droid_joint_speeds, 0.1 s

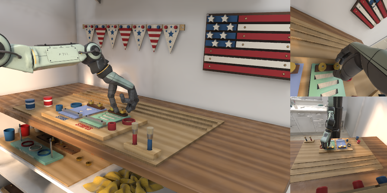R joints -20 3 88 -21 -59 35, 585 138 67, 2 -1 -100, 99 -16 2, 31, tips 19 31 148, 30 82 150, 8 81 150, -13 48 79. Torso joints 811. Base. Camera 192 -825 380, 45 86 -24, 89 -45 2

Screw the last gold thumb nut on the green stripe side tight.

[0.30, -0.05, 0.03, 0.88, 0.32, -1.44, 0.73, 0.000, 0.000, 0.000, 0.000, 0.000, 0.000, 0.000, 0.000, 0.000, 0.000, 0.000, 0.000, 0.000, 0.000, 0.000, 0.00]
